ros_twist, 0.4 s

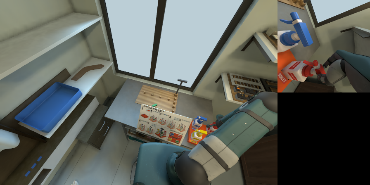R 448 -411 201, -8 -51 -85, 98 -20 2, 6, tips 14 32 123, 16 61 125, 7 45 63. Base. Camera 12 188 1028, 60 11 -79, 19 -98 0

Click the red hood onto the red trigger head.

twist: {linear: {x: -0.002, y: 0.001, z: -0.010}, angular: {x: 0.00, y: 0.00, z: 0.00}}
gripper: {position: 0.000}
thumb: {thumb_x: 0.000, thumb_y: 0.000, thumb_z: 0.000}
index: {index_x: 0.000, index_y: 0.000, index_z: 0.000}
middle: {middle_x: 0.000, middle_y: 0.000, middle_z: 0.000}
cmd_vel: {linear: {x: 0.000, y: 0.000}, angular: {z: 0.000}}
